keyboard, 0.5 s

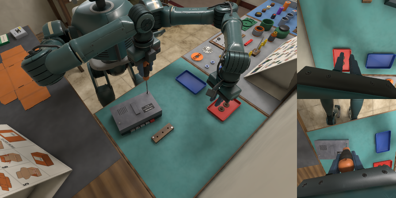R -35 465 450, -1 100 1, 77 0 64, 32. L 239 565 365, 0 100 0, -47 0 88, 18. Base. Camera 676, -4 83 56, 100 5 0

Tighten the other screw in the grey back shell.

R> a2 f2 e45 x31
